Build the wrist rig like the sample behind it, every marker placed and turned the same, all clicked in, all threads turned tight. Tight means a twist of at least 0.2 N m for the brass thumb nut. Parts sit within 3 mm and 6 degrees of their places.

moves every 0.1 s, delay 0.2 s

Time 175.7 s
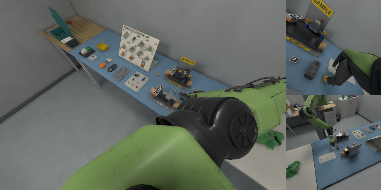C562 R599669336516598508569483570024t515519625i515574626m506543574r490540566e613569290

hold
R502501499500500500500
hold
hold
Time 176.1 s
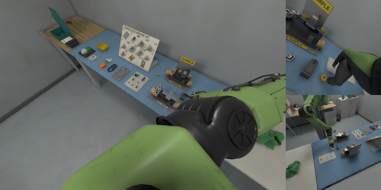C562 R602671335515599507569485570025t515519625i515574626m506543575r490540567e613567291

hold
R500503501499499501500
R500508501498498503500
R501513502497496505500
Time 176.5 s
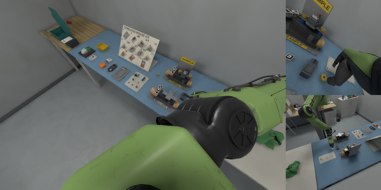C562 R602671335515599506569485571025t515519625i515574626m506543575r490540567e613567291

R502516501496495507500
R502518501496495507500
R501518501497495506500
R501516501498497505500
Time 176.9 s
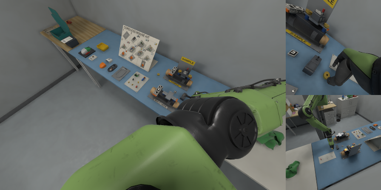C562 R603677336507600502566493575025t515519625i515574626m506543575r490540567e613569288

R500513501
R500510501500499502500
R499508501
R499506500500500501500
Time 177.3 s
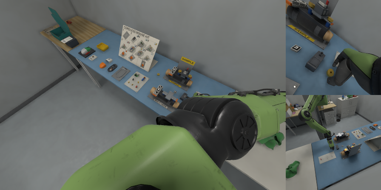C562 R603683336502600500563499577025t515519625i515574626m506543575r490540567e613575282

R499505500
R500503500
hold
hold
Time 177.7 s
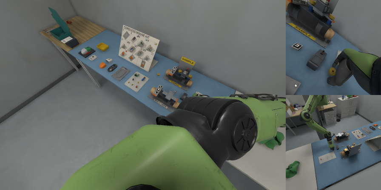C562 R603686336500600500563500578025t515519625i515574626m506543575r490540567e613579279

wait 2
Ri500501499
hold
R501500500
hold
Ri500500501
R500500499
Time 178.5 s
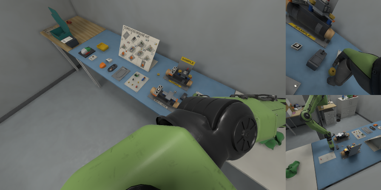C562 R603686336500600500563500577025t515519625i515575625m506543575r490540567e613580278

hold
Rt500505500i500496500
Rt500512500i500487500
Rt500512500i500487500
Rt500502499i500495499
Rt501507498i501492497m500500498r500500498
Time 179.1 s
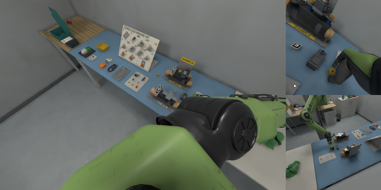C562 R603686336500600500563500577015t515526625i515569626m506543575r490540567e613580278

Rt501512496i502487496m500500497r500500497
Rt501516496i502486496m500500497r500500497
Rm500500497r500500497
R500499500m500500497r500500497
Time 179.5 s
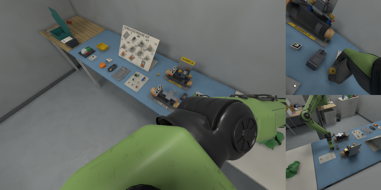C562 R603686336500600500563500577010t515529624i516564625m506544572r490540564e613580278

R500494500500500499500m500500497r500500497
R499488500500500498500m500500497r500500497
R496481501501501497500
R492476501502502496500t502514496m500500497r500501497
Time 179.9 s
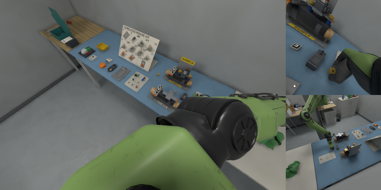C562 R603684336501600500563499577009t515530624i516564625m507544568r490540560e613577281

R481472501503501494500
R472469500504501494500m500500497r500501498
R468467499505501494500
R468468498505500494500m500501498r500501499
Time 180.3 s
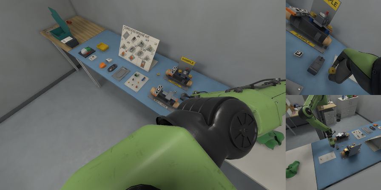C562 R598674337508600503564492576009t515530624i516564625m507544565r490541557e613569288

R474473497504500495500
R480477497503500496500
R485482498502500497500
R489487498502500498500
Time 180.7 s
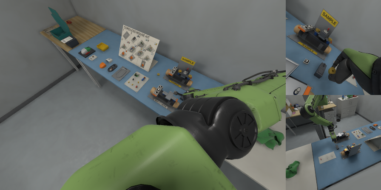C562 R586660336516598510564482575010t515530624i516564625m507545563r490542556e612566295

R494493498
R498497499
hold
hold
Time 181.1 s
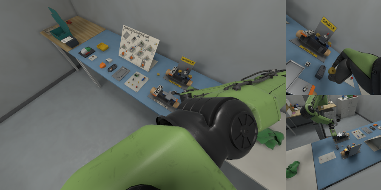C562 R583657335518598512564480574010t515530624i516564625m507545563r490542556e611566295

hold
R500495500e500494502
R500487500e500486502
R500478500e499477504
R500474500e499473505
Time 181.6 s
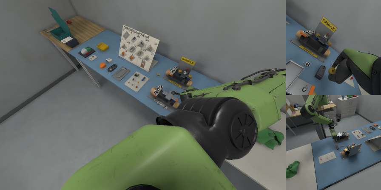C562 R583657335518598512564480575010t515530624i516564625m507545563r490542556e611565296

R500474500e499474503
R500478500e501480496
R500486500e501488495
hold
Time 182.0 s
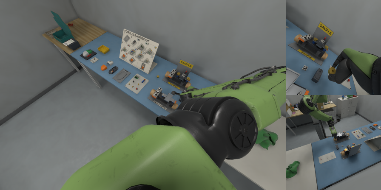C562 R583656335518598512563479575010t515530624i516564625m507545563r490542556e611564297

hold
hold
hold
hold
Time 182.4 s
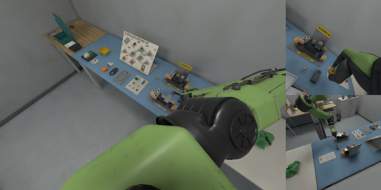C562 R583657336517598512563480575010t515530624i516564625m507545563r490542556e611565296

B500500504
B500500517
B500500536
R498500501 B500500551
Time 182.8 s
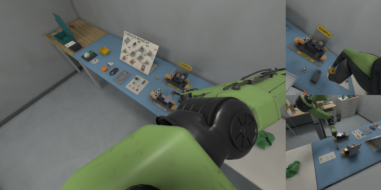C562 R583657335517598512563480575010t515530624i516564625m507545563r490542556e611565296

B500500556
R498499501 B500500548
B500500533
R501500499
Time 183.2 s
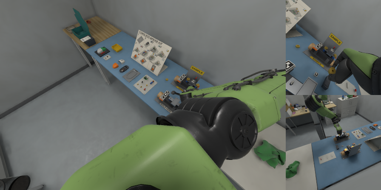C562 R583657335518598512563480575010t515530624i516564625m507545563r490542556e613566293

R502500498
hold
hold
hold
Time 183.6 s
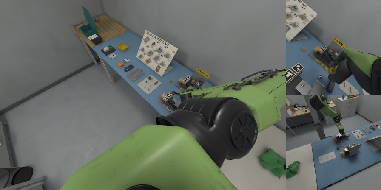C562 R583657336518598512564480574010t515530624i516564625m507545563r490542556e611566296

hold
hold
R496503500498498501500
R492506500497495502500
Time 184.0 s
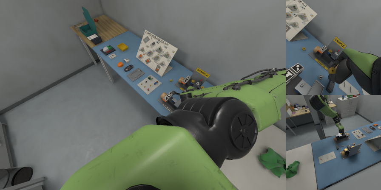C562 R583657335518598512563480575010t515530624i516564625m507545563r490542556e611565296

R486509500495492504500
R482511499494490505500
R478512499494489506500
R477511499494488506500
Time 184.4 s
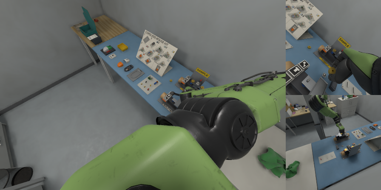C562 R578660335512599506556488582010t515530624i516564625m507545563r490542556e612569293

R479509500496488506500
R483506501497490505500
R486504501498493503500
R489503501499495502500
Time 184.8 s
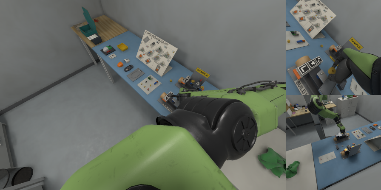C562 R570664335504600501544497590010t515530624i516564625m507545563r490542556e612573289

R492502500499496502500
R495501500500496502500
R497501500
hold
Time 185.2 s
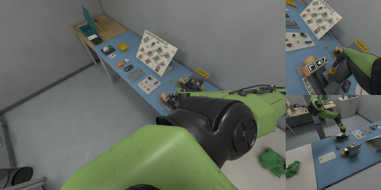C562 R565665335501600500538500593010t515530624i516564625m507545563r490542556e612576286

Rt503515496i502488497r500501500
hold
R500500500500500500500
Rt501513496i501486496
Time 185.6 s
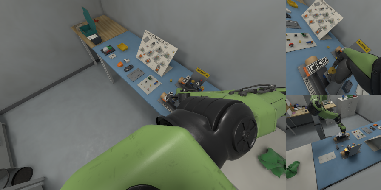C562 R565665335500600500536500593010t516530624i516565625m507545563r490543556e612576286

hold
R499499500
hold
R500500500501502500500
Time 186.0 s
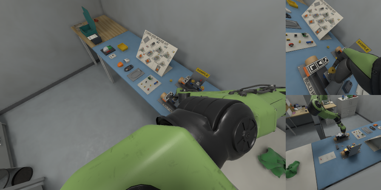C562 R565665335500600500536500593009t516531624i515565625m507545563r490543556e612576286

R501500501501504499500
R502501501501507499500
R501501500501508499500
R500501500501509499500
R499501500501508499500
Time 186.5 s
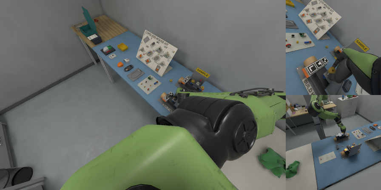C562 R565666336501600501541499591009t516531624i515565625m507545563r490543556e612579283

R499501499500506500500
R499501499500505500500
R498501499500504500500
R498501499t499513496
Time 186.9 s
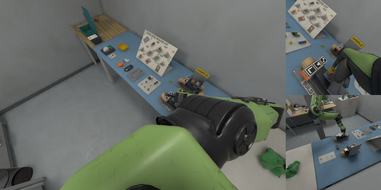C562 R565666335502600502552498585009t516531624i515565625m507545563r490543556e609588277

R499501499500502500500
R499500499
hold
hold
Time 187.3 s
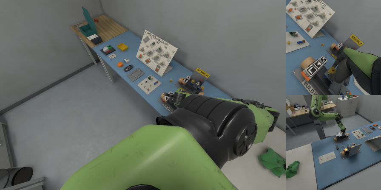C562 R565667335502600501555498583009t515531624i515565625m507545563r490543556e608591276

hold
R500500500
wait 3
R499500500500504500500
R499501500501510500500
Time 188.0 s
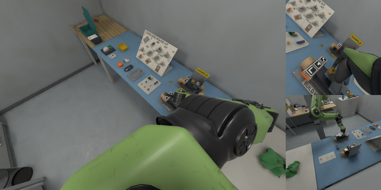C562 R565667335502600501555498583009t515531624i515565625m507545563r490543556e608591276

R499502500501514500500
R499502500500513500500
R499502500500512500500
R500502501500512500500
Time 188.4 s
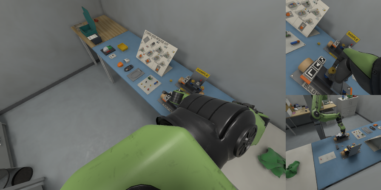C562 R564667335502600502567498574009t515531624i515565625m507545563r490543556e605596274

R500503501500513500500
R500503500500514500500
R500503500500514500500
R500503500500513500500
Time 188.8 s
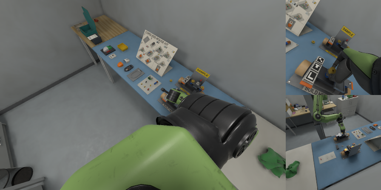C562 R564669335502600501581498559009t515531624i515565625m507545563r490543556e598605272

R500502500500510500500
Rt503512497
hold
hold
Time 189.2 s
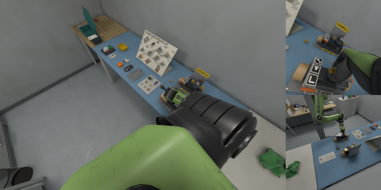C562 R564670335502600501588498547009t513531624i515565625m507545563r490543556e595609272

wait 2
Rt501507498i501493498m500500501r500500501
Rt500496500i500504500m500500502r500499502
Rt498495500i502504500m500500503r500499502
Rt493497500i506502500m500500503r500499502
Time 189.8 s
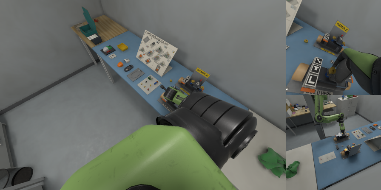C562 R564670335502600501588497547010t514530624i515566625m507545564r490543557e594609273

Rt488502500i512498500r500500502
Rt486507500i513494500m500500502r500500502
Rt491508500i509493500
Rt500510500i501491499r500500501
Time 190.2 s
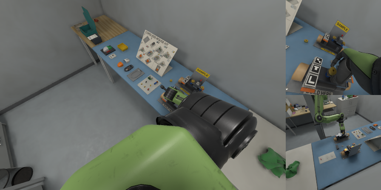C562 R564670335502600501588498547011t502529624i527566626m507545567r490542560e594609272

Rt509513499i495487497m500500501r500500501
Rt512514498i493485496
Rt513509499i494490497m500500501r500500501
hold
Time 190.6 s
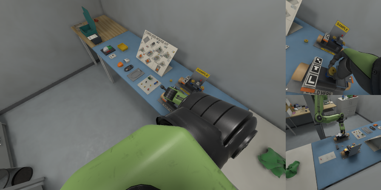C562 R564670335502600501588498547000t501537624i528559625m507545568r490542561e594609272

Rt513509498i494490496
Rt513510497i494489495m500500501
Rt513511496i494489495
Rt513513495i494488495
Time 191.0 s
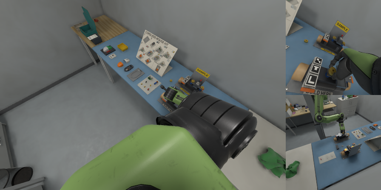C562 R564670335502600501588498547004t504534625i525562626m507545569r490542561e594609272

Rt512514495i495487495
Rt511516495
Rt510517494i499486495r500500501
Rt503500499i498502500
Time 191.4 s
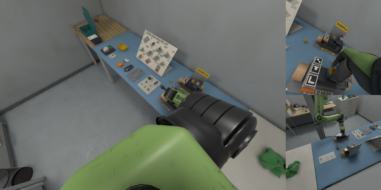C562 R565670335502600501588498548009t511530624i517565626m507545570r490542561e594609272

Rt502497499i499504500
Rt500497500i500504500
Rt496498500i504502500
Rt490501500i510499500
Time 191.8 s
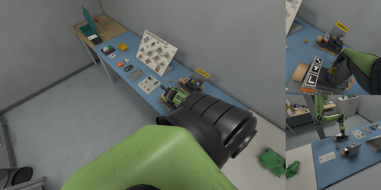C562 R565670335502600501588498547013t514528624i515568626m507545570r490542562e595609272

Rt486506500i513495500
Rt487508500i511493500
Rt496509500i504492499
Rt506512499i497489498
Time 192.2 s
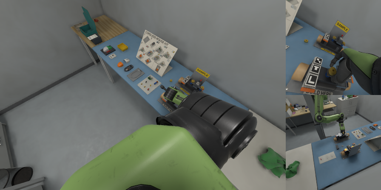C562 R564670335502600501588498547011t501530624i528566626m507545570r490542562e594609272

Rt512514498i493486496
Rt514509499i494489497
hold
Rt512509498i494489496
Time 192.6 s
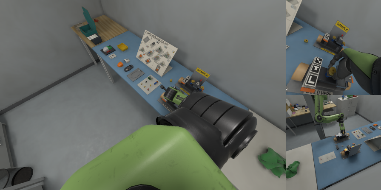C562 R564670335502600501588498547000t501537624i528560625m507545570r490542562e594609272

Rt513510497i494489495
Rt513511496i493489495
Rt513513496i494488495
Rt513514495i495487495
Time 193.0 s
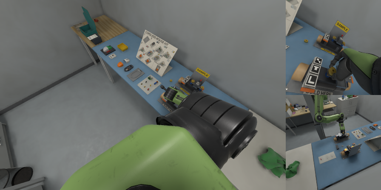C562 R565670335502600501588498548006t505533624i524562626m507545570r490542562e594609272

Rt512516495i496486495
hold
Rt505501500i497501500
Rt503498499i499503500
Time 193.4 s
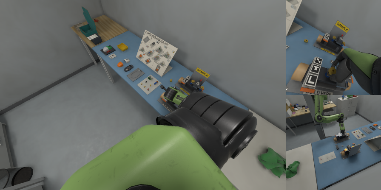C562 R565670335502600501588497547010t511530625i516565626m507545570r490542562e594609272

Rt501497499i499504500
Rt498498499i502503499
Rt492500500i507500500
Rt487504500i512496500
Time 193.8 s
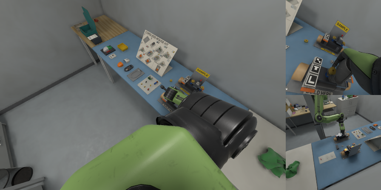C562 R564670335502600501588498548015t513527624i516569625m507545570r490542562e595609272

Rt487508500i513493500
Rt493509500i508492500
Rt502511500i500490499
Rt510513499i494487497
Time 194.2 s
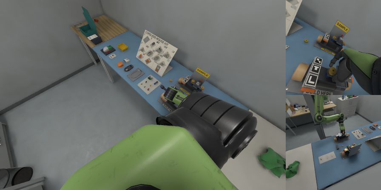C562 R564670335502600501588498547006t498533624i530563626m507545570r490542562e594609272

Rt512514497i492486495
Rt514509499i494489496
Ri494489496
Rt514510498
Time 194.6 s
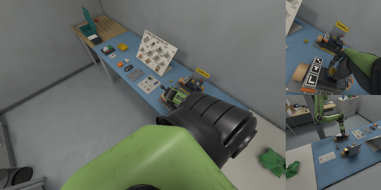C562 R564670335502600501588498547001t500537624i527560626m507545570r490542562e594609272

Rt514511497i494489495
Rt514512496i494488495
Rt514513495i494487494
Ri495486495
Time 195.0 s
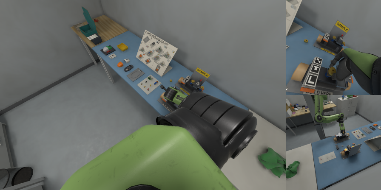C562 R565670335502600501588498547006t505533625i524563626m507545570r490542562e594609272

Rt510516494
hold
Rt501499499i499502500
Rt499496500i499505500
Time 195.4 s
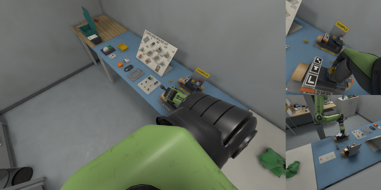C562 R565670335502600501588498547009t514530624i516565626m507545570r490542562e594609272

Ri500504500
Rt494499500i505502500
Rt489502500i511498500
Rt486506500i513494500
